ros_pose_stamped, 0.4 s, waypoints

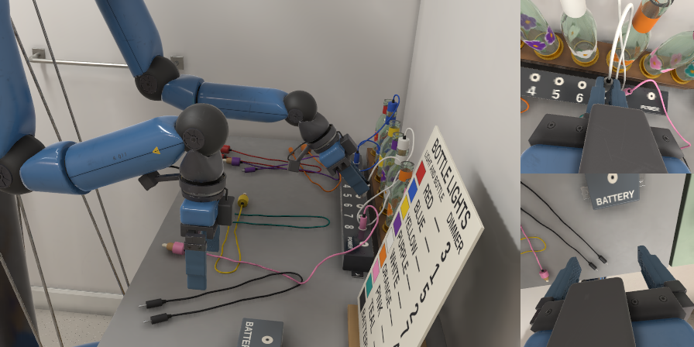R 420 -251 157, 0 0 -100, 0 -100 0, 94. L 686 151 117, 66 1 -76, 1 -100 0, 13. Base. Camera 582 -996 675, -9 90 -43, 99 12 3
right_pose: {position: {x: 0.4203, y: -0.2511, z: 0.1573}, orientation: {x: -1.000, y: 0.000, z: -0.001, w: 0.002}}
right_gripper: {position: 0.0940}
left_pose: {position: {x: 0.6863, y: 0.1508, z: 0.1167}, orientation: {x: -0.937, y: -0.004, z: -0.350, w: 0.001}}
left_gripper: {position: 0.0127}
base: {forward: 0.0000, left: 0.0000, turn_left: 0.000}

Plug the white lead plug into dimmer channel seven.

right_pose: {position: {x: 0.4199, y: -0.2509, z: 0.1574}, orientation: {x: -1.000, y: 0.000, z: -0.001, w: 0.000}}
left_pose: {position: {x: 0.6854, y: 0.1508, z: 0.1049}, orientation: {x: -0.922, y: -0.005, z: -0.386, w: -0.001}}
left_gripper: {position: 0.0002}
base: {forward: 0.0006, left: -0.0002, turn_left: 0.000}
